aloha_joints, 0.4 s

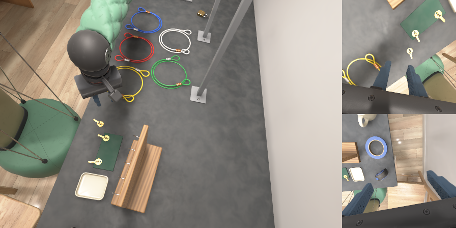R joints -8 101 5 109 99 -83 20, 611 -645 313, 0 0 -100, 0 -100 0, 110. L joints 82 18 -95 115 -100 87 37, 572 -124 153, 0 0 -100, -87 -50 0, 33. Torso joints 686. Camera 714 -434 694, 11 46 -88, 99 4 15
[1.435, 0.322, -1.653, 2.009, -1.747, 1.514, 0.645, 0.30, -0.131, 1.769, 0.082, 1.903, 1.735, -1.453, 0.344, 1.00, 0.686]

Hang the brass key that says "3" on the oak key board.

[1.306, 0.295, -1.704, 1.999, -1.898, 1.485, 1.130, 0.30, -0.132, 1.770, 0.082, 1.903, 1.736, -1.452, 0.344, 1.00, 0.686]
